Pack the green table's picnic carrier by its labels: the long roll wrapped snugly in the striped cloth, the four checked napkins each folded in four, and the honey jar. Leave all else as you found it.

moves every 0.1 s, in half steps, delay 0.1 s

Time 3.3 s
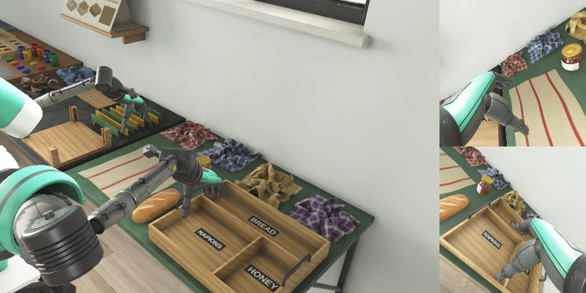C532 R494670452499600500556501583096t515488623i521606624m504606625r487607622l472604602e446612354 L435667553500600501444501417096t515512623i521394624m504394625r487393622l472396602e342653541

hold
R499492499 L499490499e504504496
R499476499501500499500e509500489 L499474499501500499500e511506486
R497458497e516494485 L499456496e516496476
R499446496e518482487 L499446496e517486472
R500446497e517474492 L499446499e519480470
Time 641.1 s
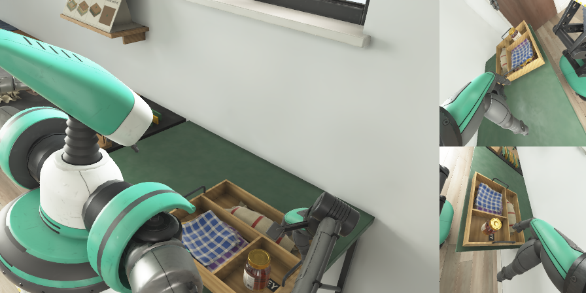C532 R548658400510599503474500597096t515488623i524606624m507606625r490540566l478539559e510622305 L431665515506599512413500549071t515512623i515396624m506456574r490460566l479461560e336612484

hold
hold
hold
hold
hold
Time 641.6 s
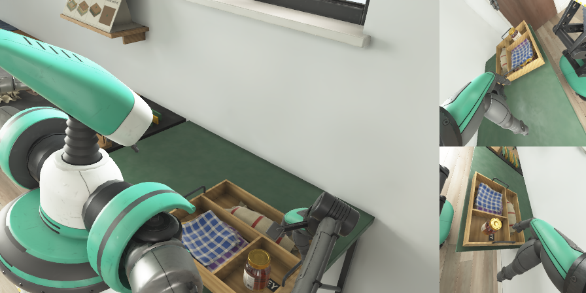C532 R548658400510599503474500597096t515488623i524606624m507606625r490540566l478539559e510622305 L431665515506599512413500549071t515512623i515396624m506456574r490460566l479461560e336612484

hold
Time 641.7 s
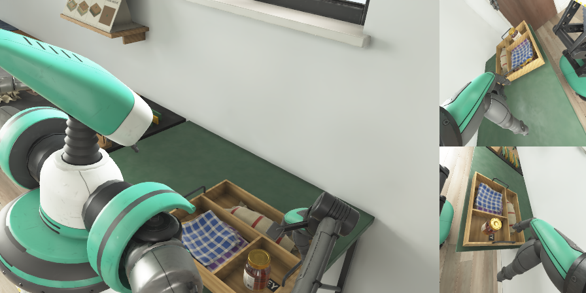C532 R548658400510599503474500597096t515488623i524606624m507606625r490540566l478539559e510622305 L431665515506599512413500549071t515512623i515396624m506456574r490460566l479461560e336612484

hold
hold
hold
hold
hold
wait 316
done
